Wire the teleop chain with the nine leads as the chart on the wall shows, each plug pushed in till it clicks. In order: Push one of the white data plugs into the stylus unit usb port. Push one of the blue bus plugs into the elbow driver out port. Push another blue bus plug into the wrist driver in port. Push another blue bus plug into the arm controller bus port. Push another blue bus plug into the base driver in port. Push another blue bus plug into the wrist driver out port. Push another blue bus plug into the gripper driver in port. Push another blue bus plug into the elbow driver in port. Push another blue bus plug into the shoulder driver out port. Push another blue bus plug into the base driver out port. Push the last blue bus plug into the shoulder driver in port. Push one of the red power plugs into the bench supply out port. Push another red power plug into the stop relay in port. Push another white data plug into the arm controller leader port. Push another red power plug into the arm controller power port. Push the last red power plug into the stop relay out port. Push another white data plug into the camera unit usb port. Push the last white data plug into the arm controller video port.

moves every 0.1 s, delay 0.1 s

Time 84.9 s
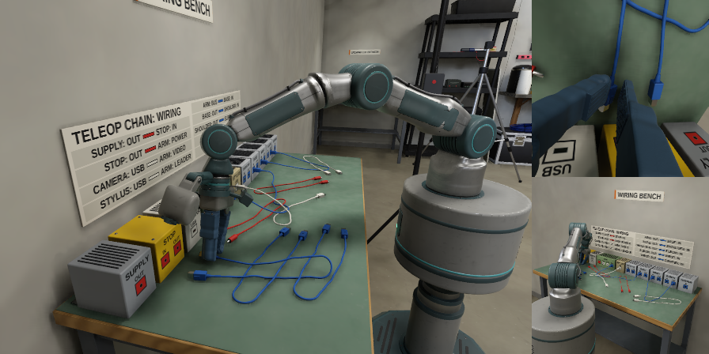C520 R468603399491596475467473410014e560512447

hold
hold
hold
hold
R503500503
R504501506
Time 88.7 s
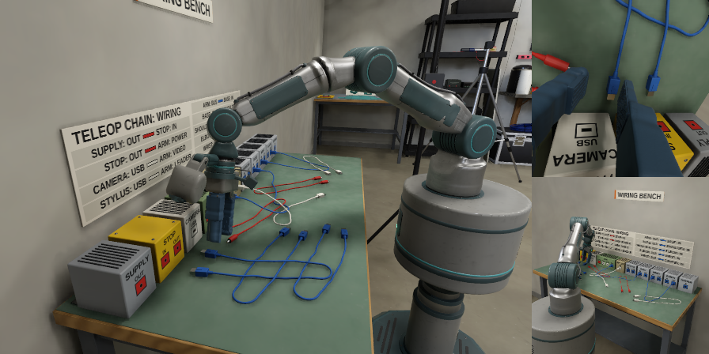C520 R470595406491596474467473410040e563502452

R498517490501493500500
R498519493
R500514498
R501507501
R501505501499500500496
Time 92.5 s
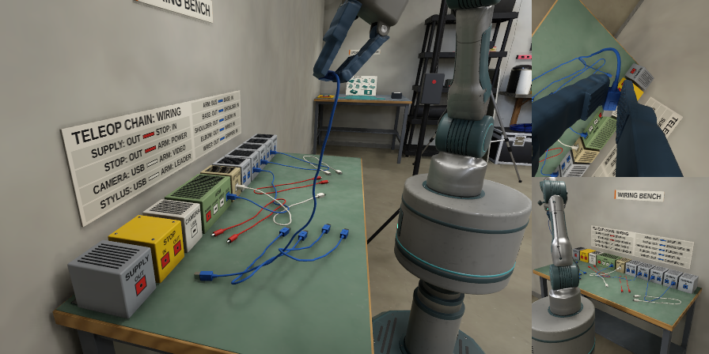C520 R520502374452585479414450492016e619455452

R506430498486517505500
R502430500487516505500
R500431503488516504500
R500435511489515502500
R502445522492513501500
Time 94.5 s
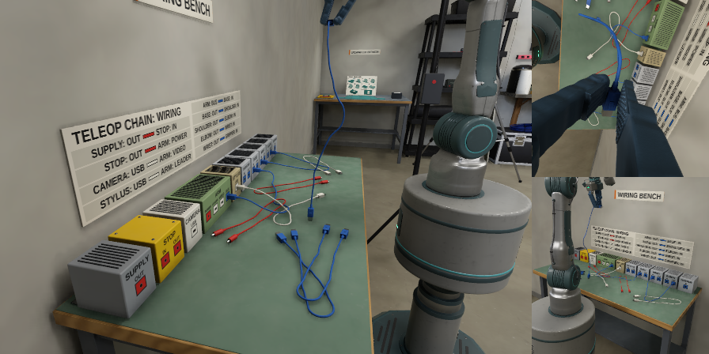C520 R540478478474596507408473529016e644447479

R533539545502499500500
R532543542502494499500
R527544545501488499500
R520544549500481499500
R514544551500474500500
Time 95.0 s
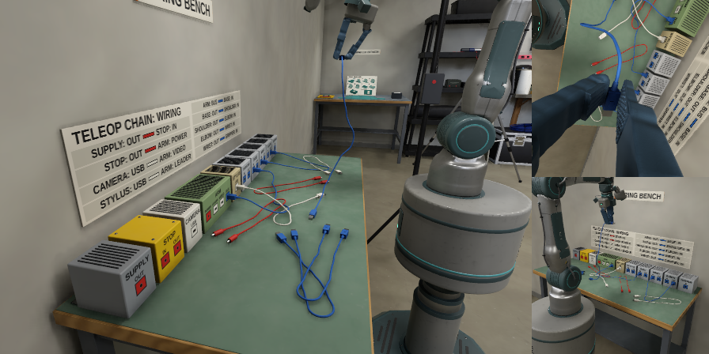C520 R555500503474596504405473517016e663448476

R508543553501469500500
R502544553501466500500
R495547551501466499500
R489550548501466499500
R483552544501468500500
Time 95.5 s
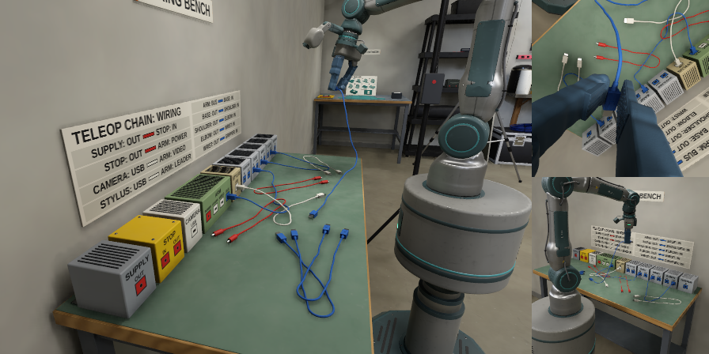C520 R556527533477596487415473455016e645447483

R478553539501470501500
R474554534501473500500
R470554531501475500500
R468554529500477500500
R467554526500480501500
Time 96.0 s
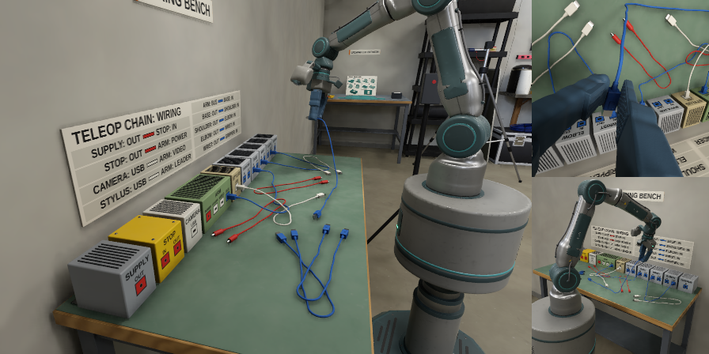C520 R544553550485596478443473422016e623453503

R465553522501483501500
R464552519501485501500
R463551517501487501500
R463548516501489501500
R465540513501492501500
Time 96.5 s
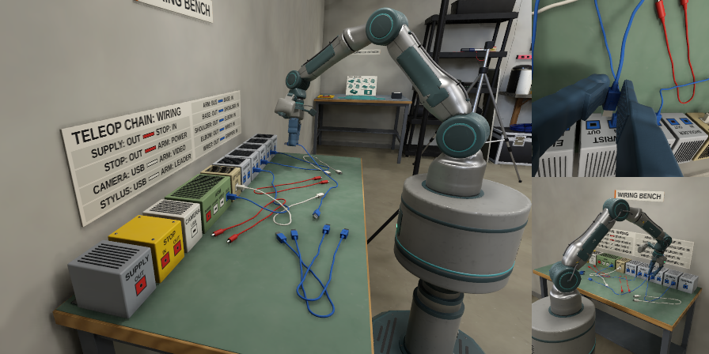C520 R524584563493596474469473409016e594476526

R469533509501495501500
R472525507
R476519505
R485511502
hold
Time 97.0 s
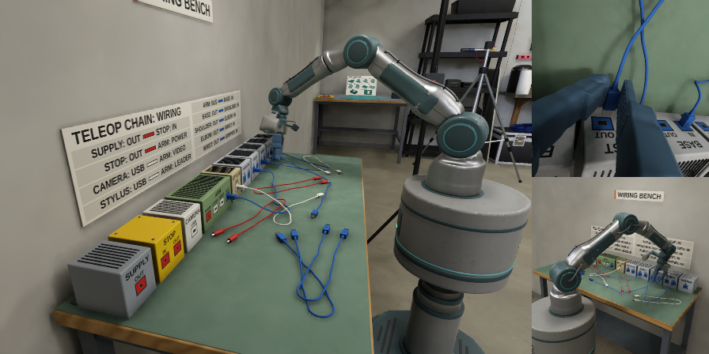C520 R512597567494596474474473407016e584490531

hold
hold
hold
hold
R500499499
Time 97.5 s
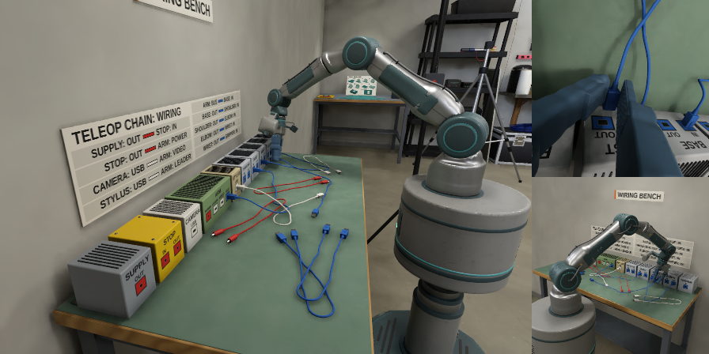C520 R511597567493596475474474407016e583491531

R499499498
hold
R500499498
hold
hold
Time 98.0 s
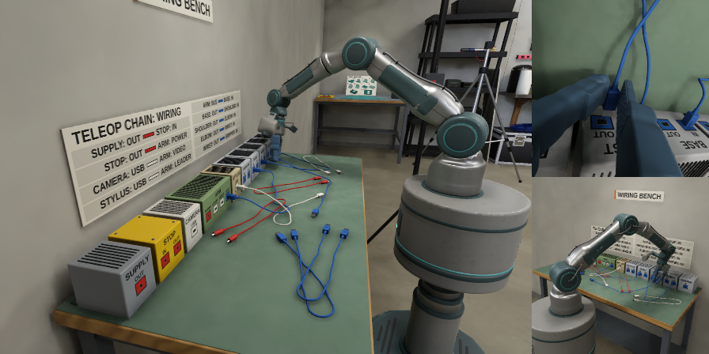C520 R511597567493596475474474407016e583491531

hold
R498499501
R496499502
R496499502
R495499501
R495499501
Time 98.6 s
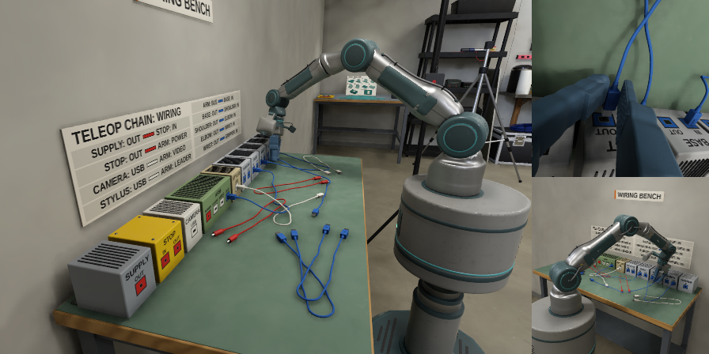C520 R509597568493596474474474407016e582493532

R495499501
R495498501
R495498500
R494499501
R493499501
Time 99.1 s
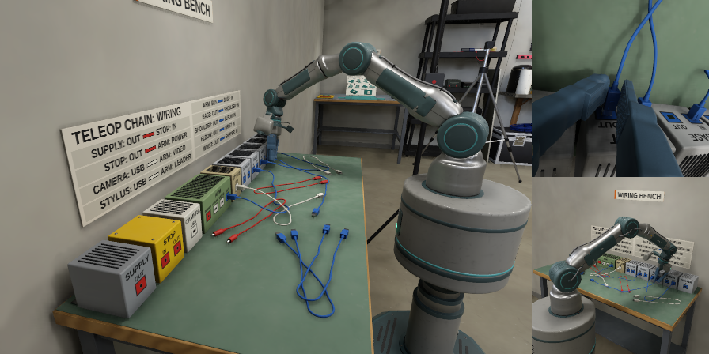C520 R507597569493596474473473407016e580495533

R493499501
R493499501
hold
R496499500
hold
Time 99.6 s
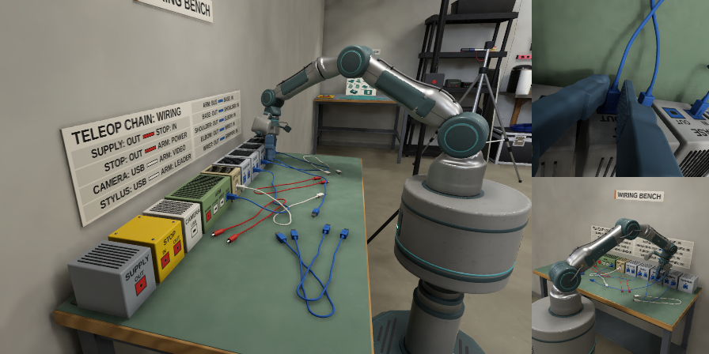C520 R505597569493596474473473407016e579497533

hold
R499499499
R500499499500500501515
R501499499500500501507
hold
hold
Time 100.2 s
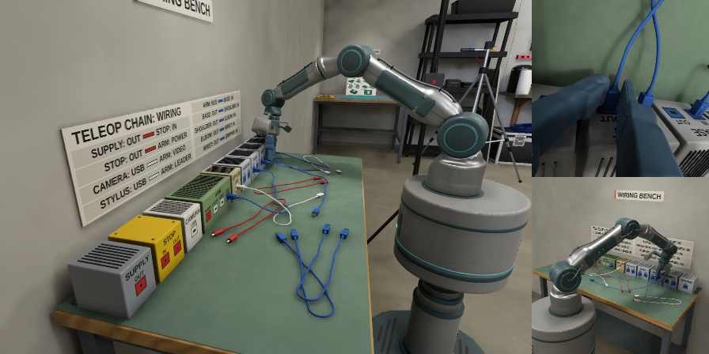C520 R505598569493596474474473407016e580497533

hold
hold
R501496499
R503482498
R507468496
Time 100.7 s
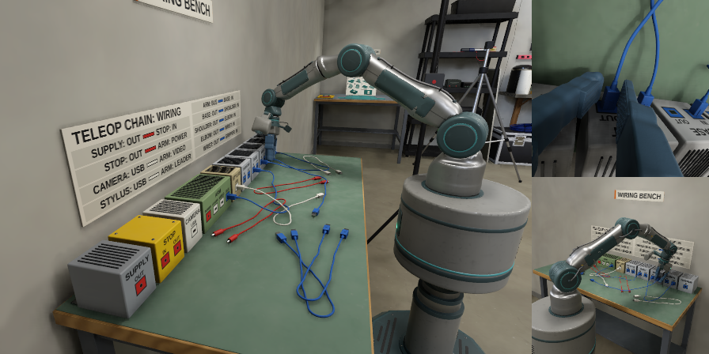C520 R505597569493596474474473407023e580496533

R515464494
R521469493
R515482495
R506493497
hold
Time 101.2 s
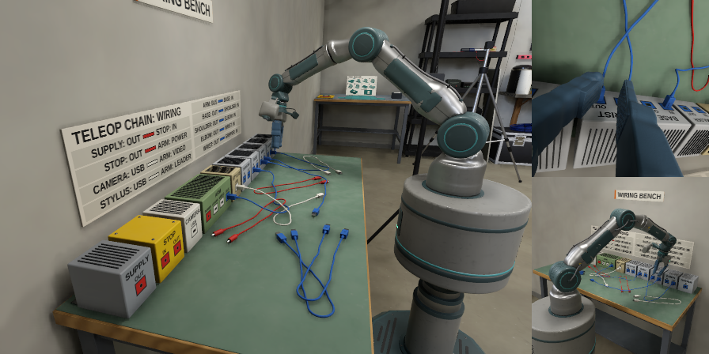C520 R512583567492596475474473407023e587485529

hold
hold
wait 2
R501498500
hold
hold
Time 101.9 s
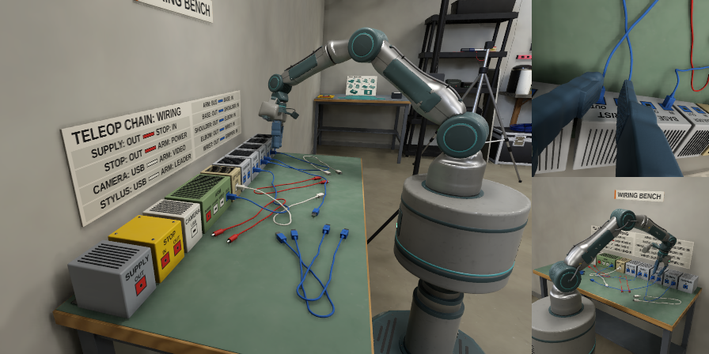C520 R512583567492596474474473407023e587485529

hold
B500497500
B500486500
B500472500
B500458500
B501449500
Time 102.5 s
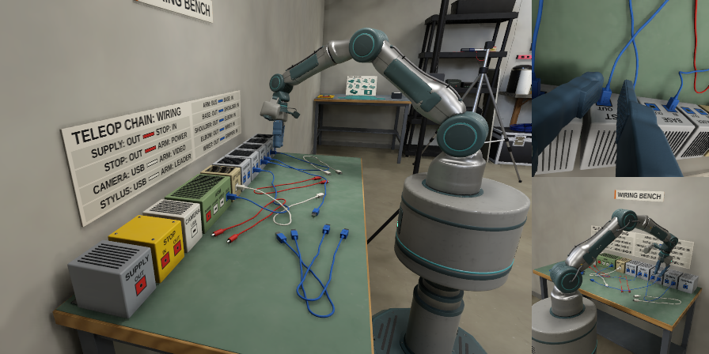C520 R514583571493596475474474407023e590485534

B501443500
B501441499
B500443499
B500450500
B500461500
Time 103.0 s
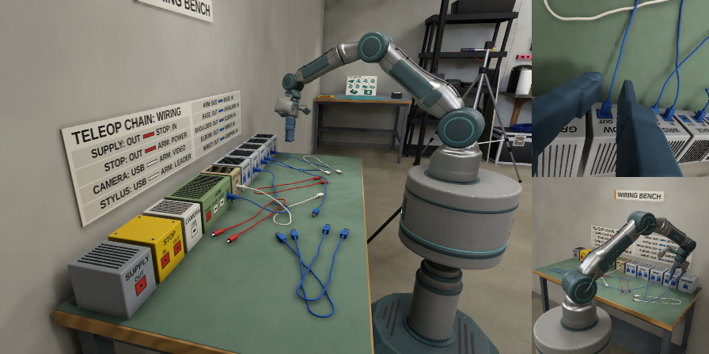C520 R531583600492596474474473407023e607485564

B500474500
hold
hold
hold
hold
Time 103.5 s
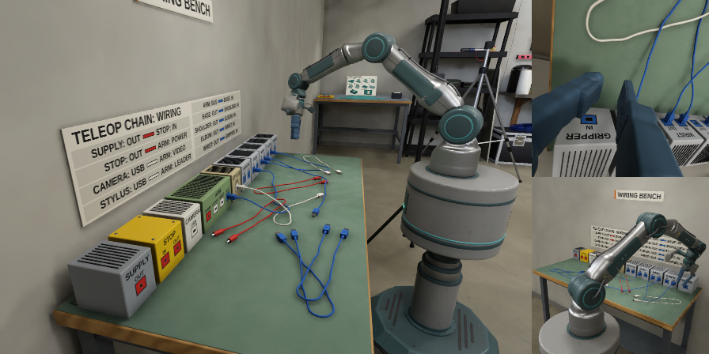C520 R535583608492596474474473407023e610485569

hold
R502500472500492500500
R503501444500484500503
R504500431500481500500
R505501434500481500505
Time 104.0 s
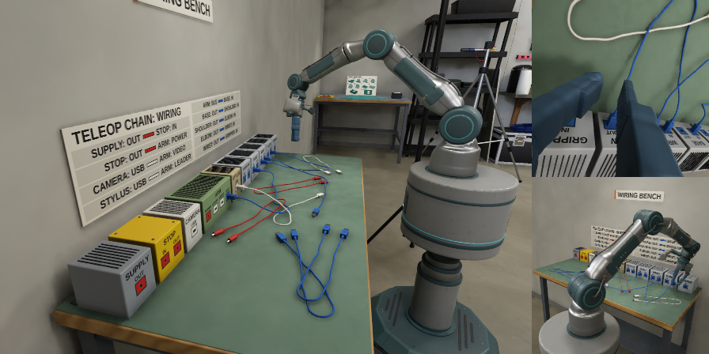C520 R536583593496596474488473404023e610479560

R505502435500481500500
R505501435500482500500
R505501435499482500500
R505501436499481499503
R504501436499481499500
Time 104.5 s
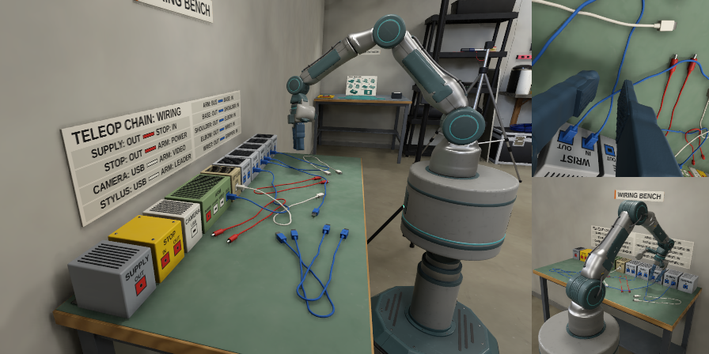C520 R537585561504597474518474405028e610473546

R504501436499482500500
R505501436499482500500
R505501436499481500503
R505501436499481500500
R505501437499481500500
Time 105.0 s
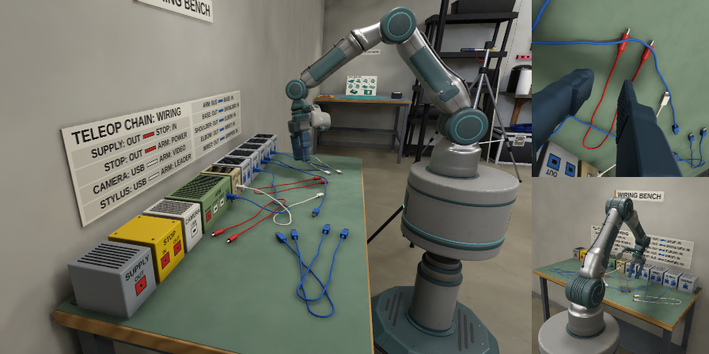C520 R539586523514597478553474419034e608470526

R505501437499482500500
R505501437499482500504
R505501437499482500500
R504501437499482500500
R504502438499482499500
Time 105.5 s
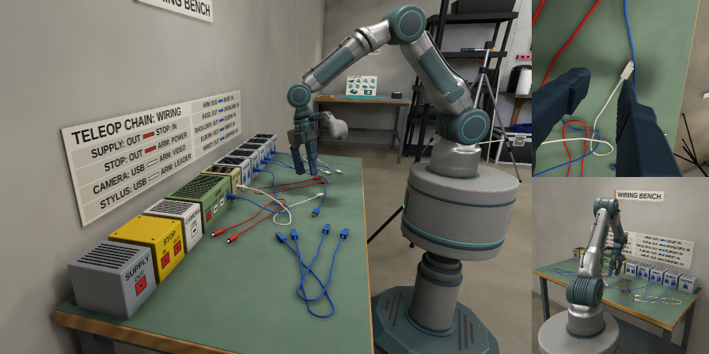C520 R540587492521596484575474439038e606472513

R504505441499482500500
R504514454499486500500
R503521468499491500500
R501516484499496500500
hold
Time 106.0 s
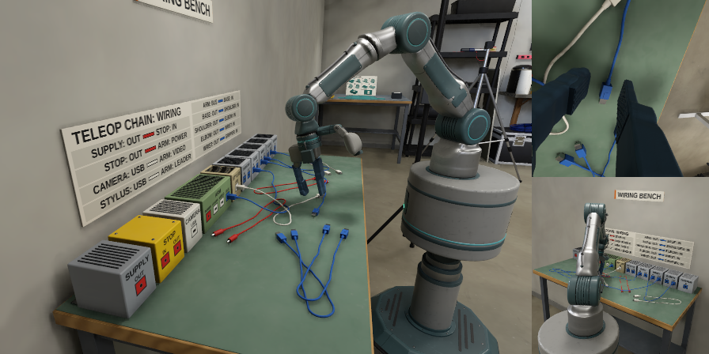C520 R541595464526596491589473464038e601481496

hold
hold
hold
hold
R501499501
R502499502
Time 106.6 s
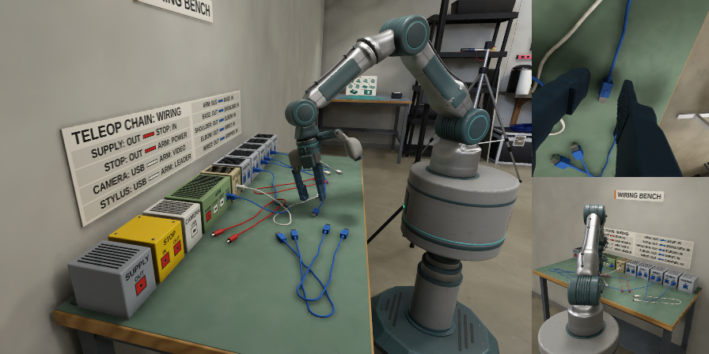C520 R541595463525596490589473464038e601481496

hold
R501499501
hold
hold
R501508495500502500486
R501518490500504500500
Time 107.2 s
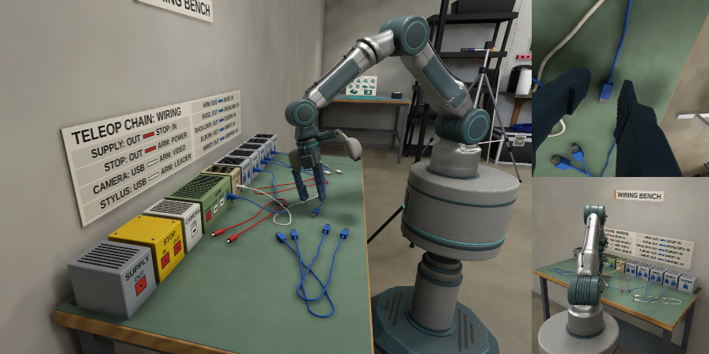C520 R541595464525596490589473463038e601481496

R501519492500504500500
R501513497
R502508500
R502505500500500501496
R501504500
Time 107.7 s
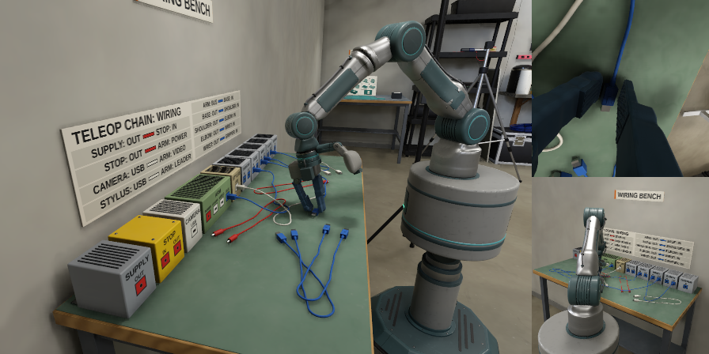C520 R541604461525596489587473459020e598485494

R500503501
R500502501
R500502501
R501502501500500500481
hold
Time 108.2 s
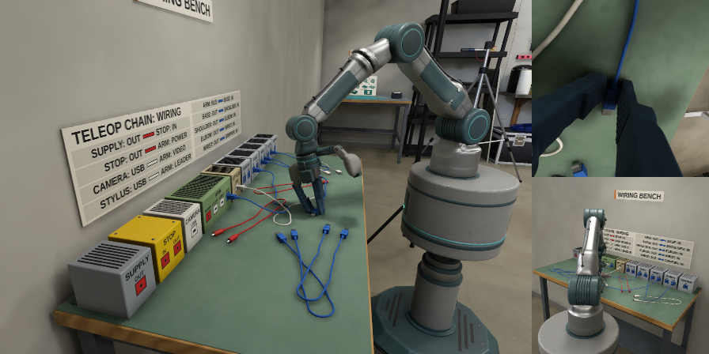C520 R541606461524596489587473459019e597486494

hold
hold
hold
hold
R500477498
R499453496
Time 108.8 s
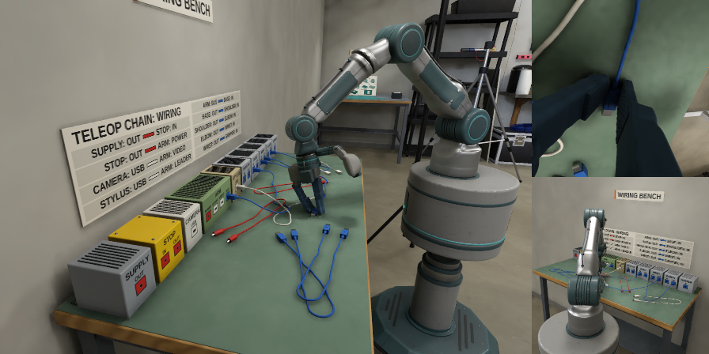C520 R541605461525596489587473459016e597486494

R499440494
R500441494
R499442494
R499442496
R499442502500502499500
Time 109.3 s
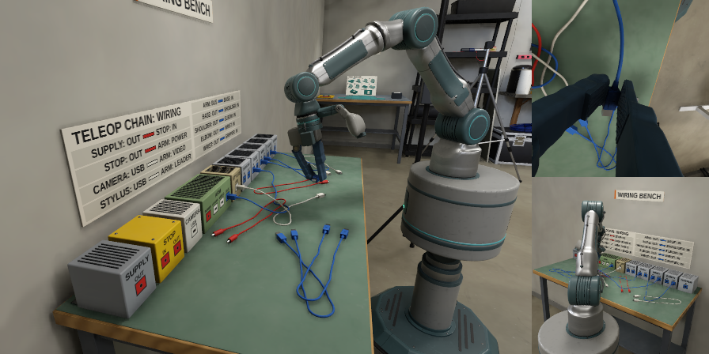C520 R539575458524596489587474459016e606476496

R499444512500504500500
R499455532499509500500
R499467549499513500500
R499481560500516499500
R499490564501517500500
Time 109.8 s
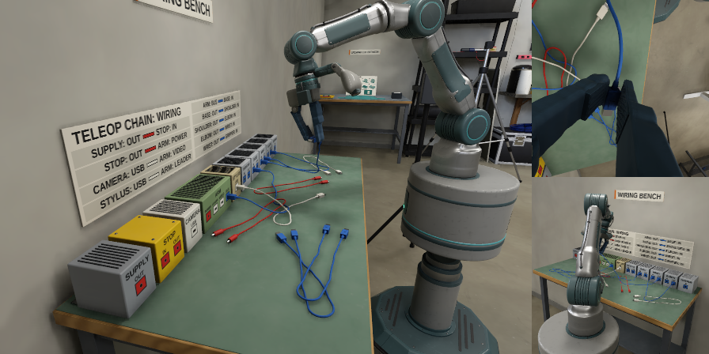C520 R538551477522596483578473444016e614466508

R499494565501517500500
R499495566501516500500
R499497566501516500500
R499500565501517500500
R499504565501517501500
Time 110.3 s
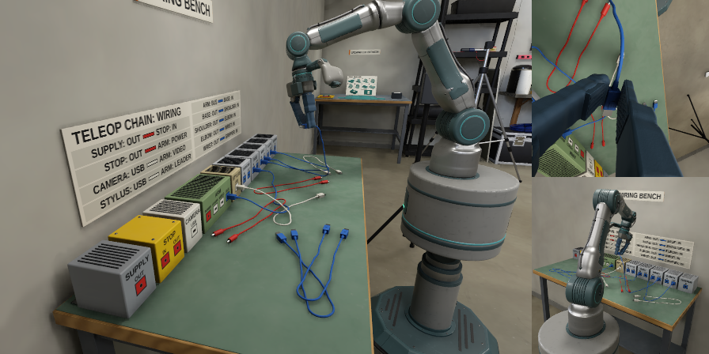C520 R537550512516596477557472422016e619462523

R499508565501517500500
R499511565501517500500
R499514564501517500500
R499518563501516501500
R499521563501516501500
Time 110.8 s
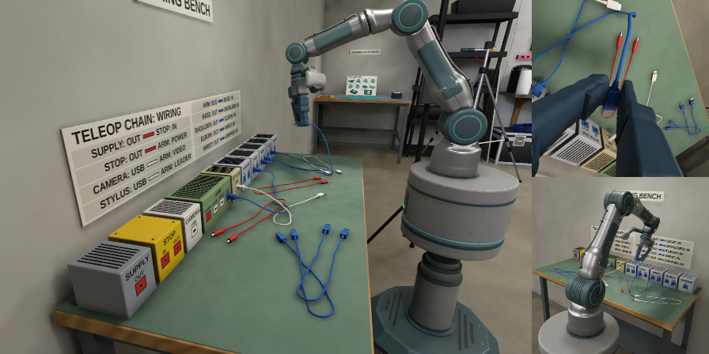C520 R537556543509596474532472409016e619463534

R499525561501516500500
R498527560501516500500
R498529559501516501500
R498531558501515501500
R499532557501515501500
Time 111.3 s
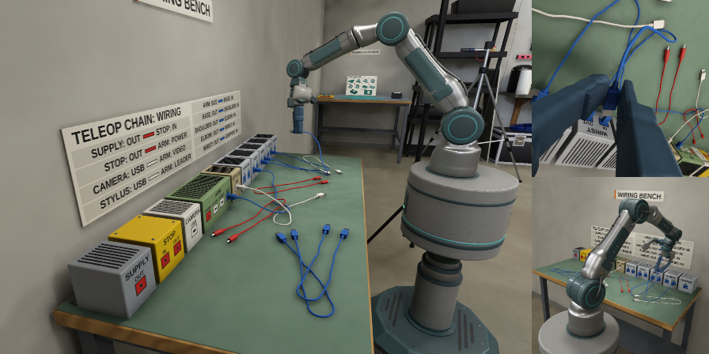C520 R536570576500596472504472404016e615471550

R498532557501515501500
R497532556501515500500
R495532553501514500500
R488530542502510501500
R481527529502507501500
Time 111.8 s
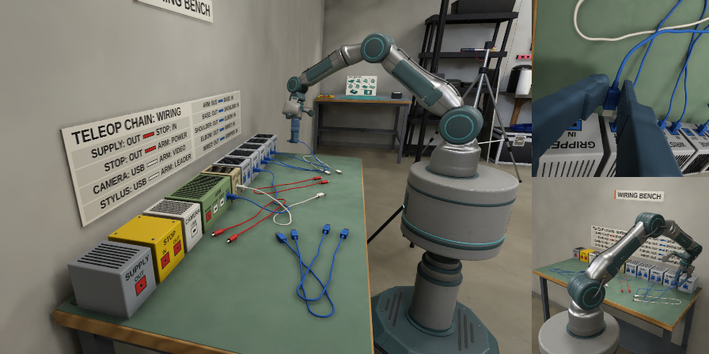C520 R534589607493596473478472407016e608488571

R477523516
R478519508
R486510502
hold
R500498499
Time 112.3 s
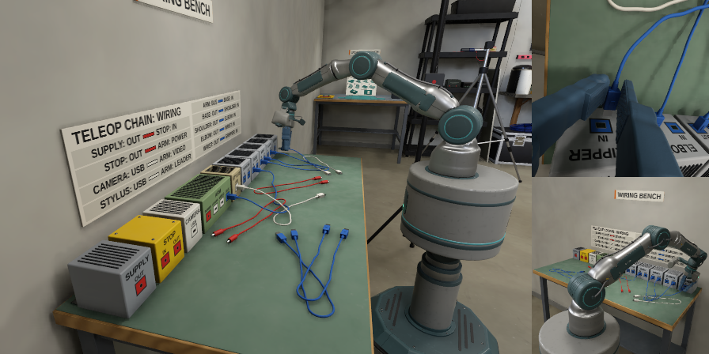C520 R525598613492596474475473407016e602500575

hold
hold
hold
R499499500
R497499501
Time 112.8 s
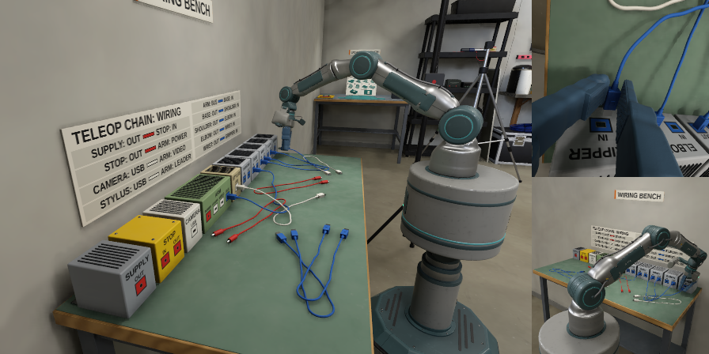C520 R525598613492596475475473407016e602500575

R495499502
R496499502
R496499502
R496499502
R495499501
